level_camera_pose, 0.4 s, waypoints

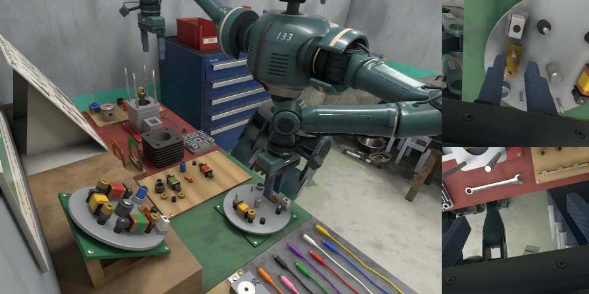R -226 265 1013, 0 100 0, -62 0 79, 110. L 159 475 540, 0 100 0, -79 0 -61, 23. Base. Camera 525, 3 54 84, 100 -5 0
R443566503500600500438500579110 L540619385500600500421500439023 B500500500

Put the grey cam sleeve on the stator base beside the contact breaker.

L501615389499600501402500481023
